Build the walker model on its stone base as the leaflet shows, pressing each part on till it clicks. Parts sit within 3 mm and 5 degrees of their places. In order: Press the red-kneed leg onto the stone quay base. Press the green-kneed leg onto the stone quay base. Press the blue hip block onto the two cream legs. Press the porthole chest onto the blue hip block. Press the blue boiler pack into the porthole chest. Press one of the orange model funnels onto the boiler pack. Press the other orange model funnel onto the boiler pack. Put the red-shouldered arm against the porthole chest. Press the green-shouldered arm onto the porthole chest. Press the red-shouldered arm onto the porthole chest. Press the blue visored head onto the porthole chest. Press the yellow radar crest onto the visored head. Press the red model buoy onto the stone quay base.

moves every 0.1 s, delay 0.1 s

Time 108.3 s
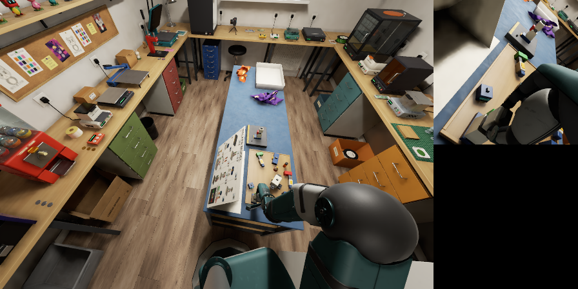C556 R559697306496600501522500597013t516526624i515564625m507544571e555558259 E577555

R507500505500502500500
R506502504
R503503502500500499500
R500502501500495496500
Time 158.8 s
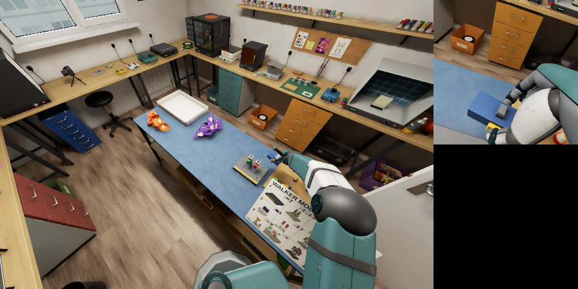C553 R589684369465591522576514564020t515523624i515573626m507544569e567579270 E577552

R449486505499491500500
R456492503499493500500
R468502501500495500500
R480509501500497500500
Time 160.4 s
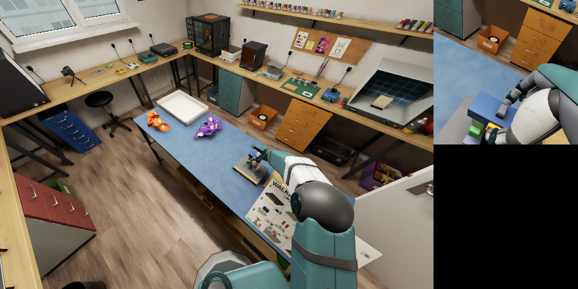C553 R563683370462591514566516574020t515523624i515573626m507544569e556577271 E577552

R501502500
R500502499
R500503499t499504499m500500499
hold
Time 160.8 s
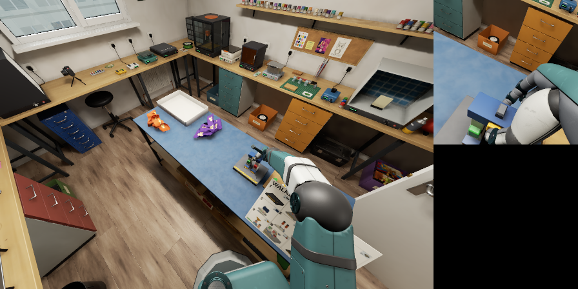C553 R563684370462591514566516574020t515523624i515573626m507544569e556578271 E577552

hold
hold
Rt500510498i501491498
Rt501517496i502483496m500500499
Rt502523494i503477493m500501498
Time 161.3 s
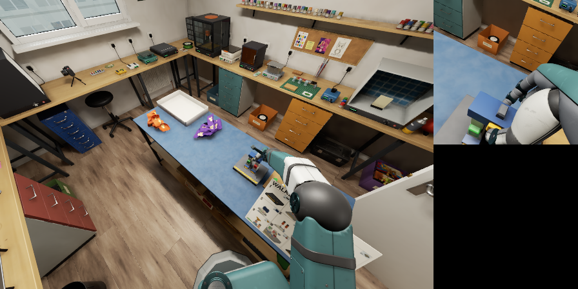C553 R563685370462591515566516574020t515523624i515572626m507544568e556578272 E577552

Rm500500497
Rm500500497
Rm500500497
Rm500501498
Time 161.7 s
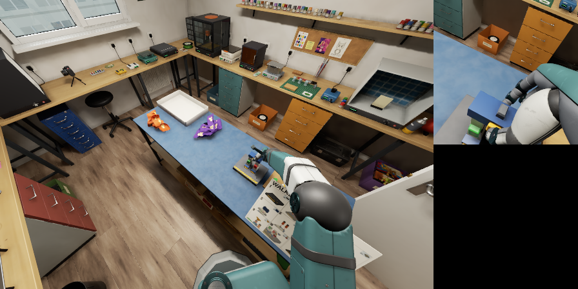C553 R563685370462591515566516574019t515524624i516571625m507544565e556578272 E577552

R499502500502501500500
R499504499504501500500
R499506499504501500500t502525493i502476493
R499507500m500500499
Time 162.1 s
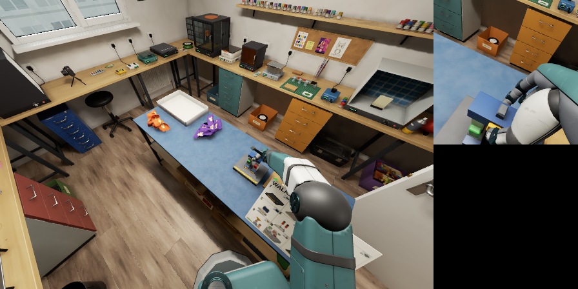C553 R563686370462591517566514574019t515524624i516571625m507545563e556578272 E577552

R499509500t502523494i502479494
R499513499t503528491i504475492
R500515499t503532489i505470490
R500515499t504537486i505466487
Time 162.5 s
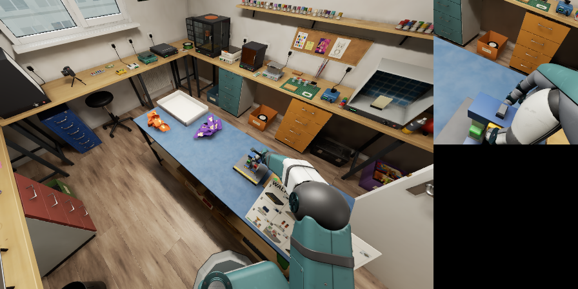C553 R563687371462590520567511574019t515524624i515570625m507545562e556579273 E577552

R499515499t504541483i505463484
R498513500t504545479i505460480
R498507500t504547478i505458479
R499501500
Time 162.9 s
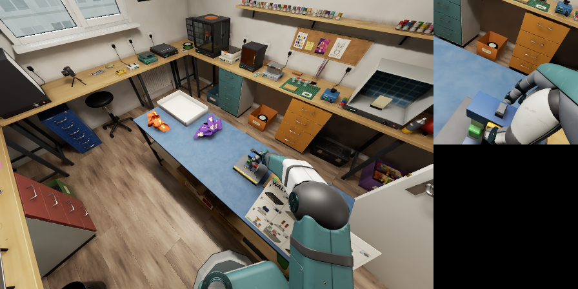C553 R563688372462590521567511574019t516523624i516569625m507545562e556579273 E577552

R499498500
R499496500
Rt506544479i506460481
Rt505538485i505466486
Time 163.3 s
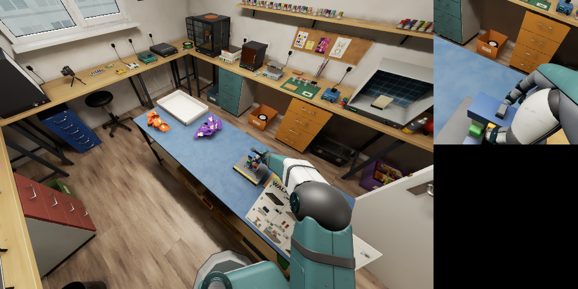C553 R563687370462590519567512574018t515524624i516570625m507545562e556578271 E577552

Rt505541483i505463484
R499497499t506545479i507459480
R500497499t505537486i506467487
R500498499t501513497i501488497
Rt500499500i500501500
R500499499t500497500i500503500
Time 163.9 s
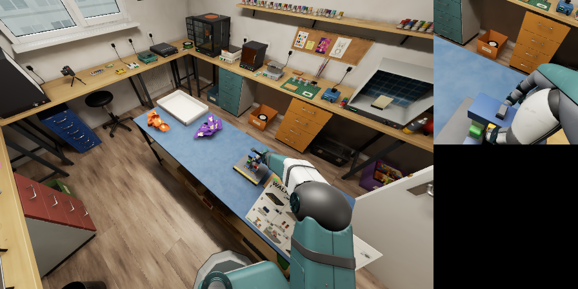C553 R563686370462591519567512574019t514523625i514570625m507545562e556578271 E577552

Rt500495500i500505500
Rt501485499i500515500m500499505
Rt501487499i500513500m500499506
Rt501492499i501506500m500501507
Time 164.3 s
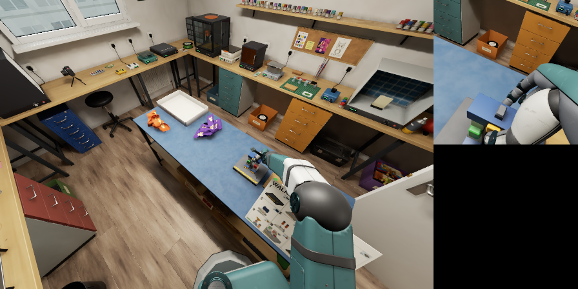C553 R563686370462590519567512574029t514517625i515577625m507544563e556578272 E577552

R499500500t500499500m500500506
Rt500502500m500500505
Rm500499504
R503496498
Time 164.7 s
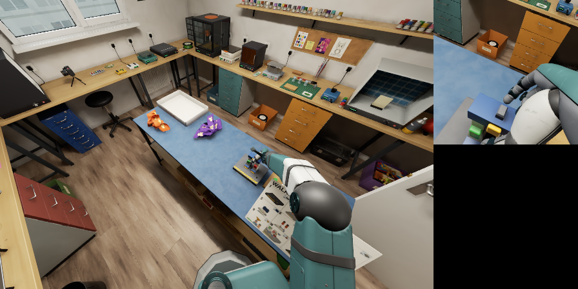C553 R563686371462590519567512574039t515509624i515583625m507544572e556578272 E577552

R510488496500502500500
R522484493500504500500
R535485491500506500500
R545490488500507500500
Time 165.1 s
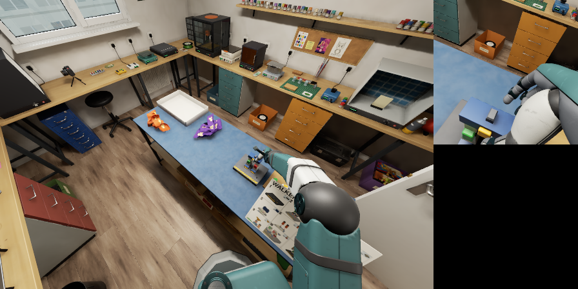C553 R568682369462590520569512572038t515510624i516583625m507544574e558575270 E577552

R551494485500508499500
R553497482500508499500
R554499480500509499500
R554501478500509499500
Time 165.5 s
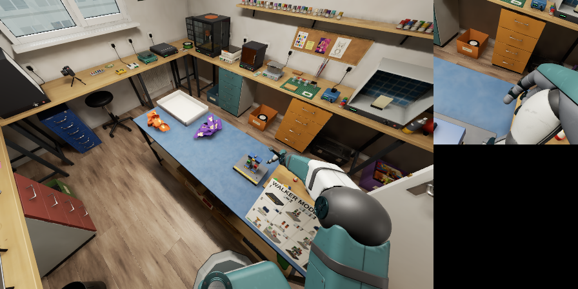C553 R587680364465591524576512564038t515510624i516583625m507544574e565572266 E577552

R554502476500509499500
R553503475500509499500
R552504473500509499500
R551506471500509499500
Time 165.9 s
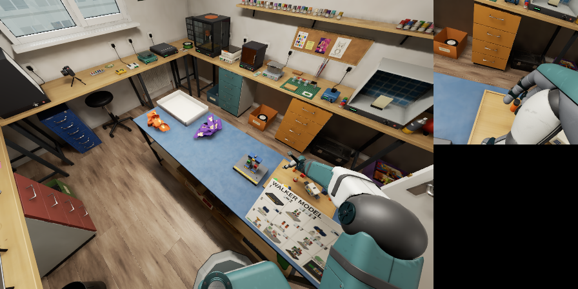C553 R609680355470591529584511554038t515510624i516583625m507544574e575571262 E577552

R550507469500509499500
R548508468500509499500
R546509467500509499500
R543511467500508499500
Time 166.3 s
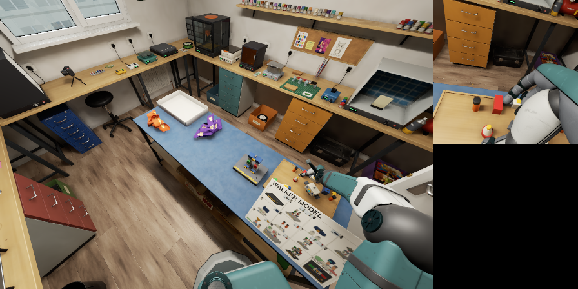C553 R629683343474591533590510542038t515510624i516583625m507544574e583572257 E577552

R539513469500508499500
R532515475500506499500
R522518482500504499500
R513516489500503500500
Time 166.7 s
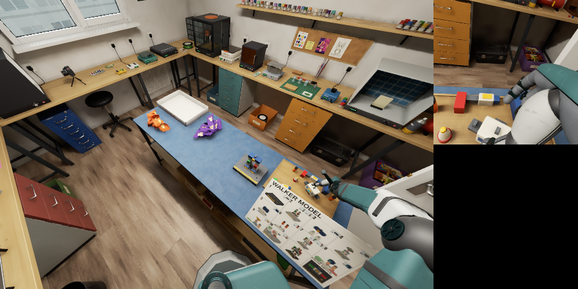C553 R645688331479591535594509532038t515510624i516583625m507544574e591575254 E577552

R506509494
hold
R501499499
hold
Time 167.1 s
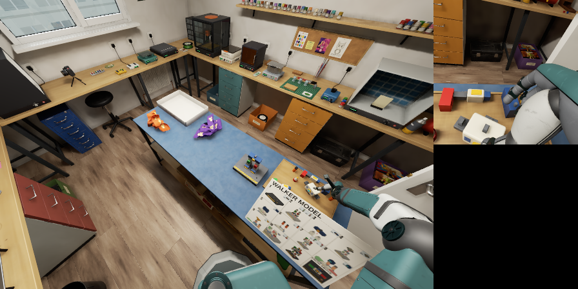C553 R648693328480591536595509530038t515510624i516583625m507544574e594578254 E577552

hold
R499510502
R498520504500499500500
R497528506
R497528506500499499500
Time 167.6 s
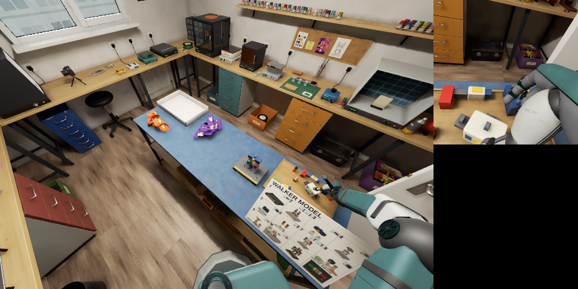C553 R648696329480591536595509530038t515510624i516583625m507544574e595581255 E577552

R497524504
R498517503500499500500
R499509502
hold
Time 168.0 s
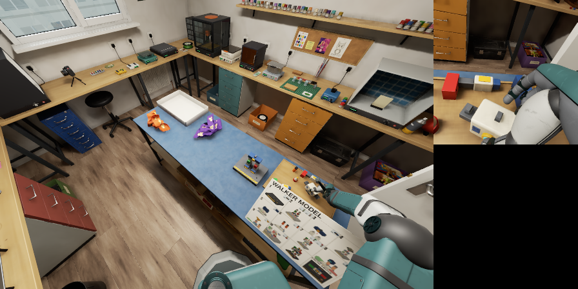C553 R647706331479591535594509532038t515510624i516583625m507544574e596588258 E577552

hold
hold
hold
Rt500505500i500494500
hold
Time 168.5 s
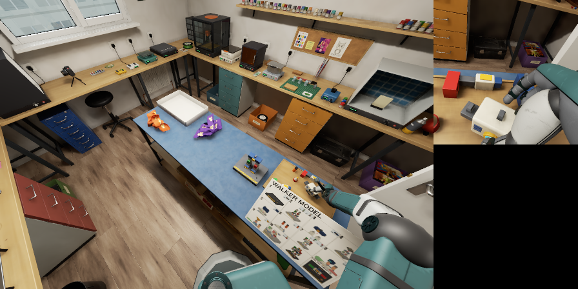C553 R647707331479591535594509532038t515510624i516583625m507544574e596589258 E577552

hold
Rt500504500i500495500
Rt500504500
Ri499496500
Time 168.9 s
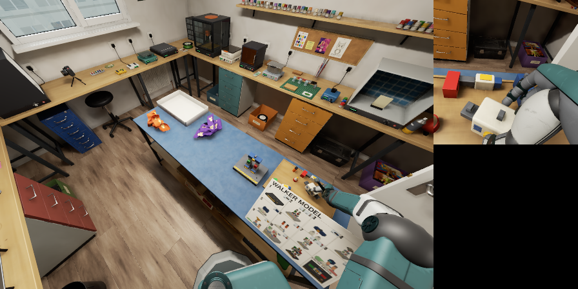C553 R647707331479591535594509532029t515516624i516576625m507544574e596589258 E577552

Rt500504500i499496500
Ri500496500
Rt500504500i500501500
Rt500499500i501500500
